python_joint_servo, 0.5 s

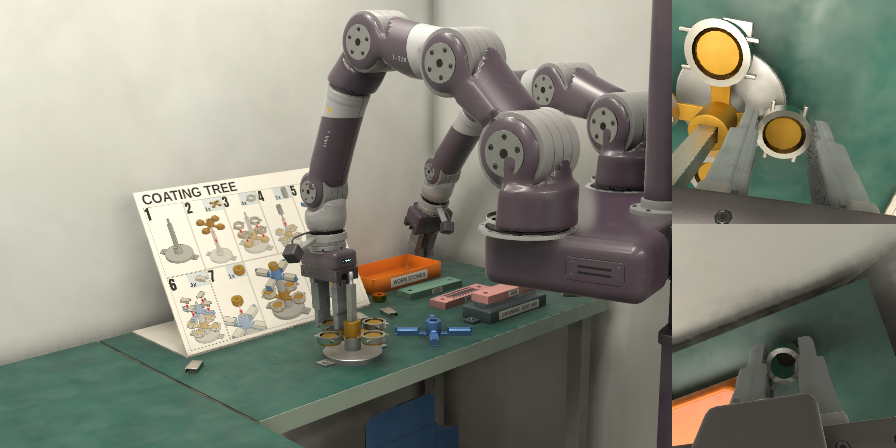R joints 24 70 12 55 1 18 -2, 623 -439 30, 38 -16 -91, -40 -92 0, 23. L joints -10 44 23 91 0 25 -93, 448 123 52, -5 1 -100, 97 -23 -5, 40. Torso joints 727. Base. Camera -443 1281 519, 59 -78 -20, -80 -60 -3
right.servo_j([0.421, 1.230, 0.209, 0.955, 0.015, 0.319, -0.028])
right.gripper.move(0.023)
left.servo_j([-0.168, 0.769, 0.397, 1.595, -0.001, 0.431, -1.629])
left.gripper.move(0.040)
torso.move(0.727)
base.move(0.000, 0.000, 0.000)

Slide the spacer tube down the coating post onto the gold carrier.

right.servo_j([0.421, 1.231, 0.208, 0.955, 0.013, 0.320, -0.026])
right.gripper.move(0.000)
left.servo_j([-0.170, 0.768, 0.397, 1.596, -0.003, 0.433, -1.626])
left.gripper.move(0.055)
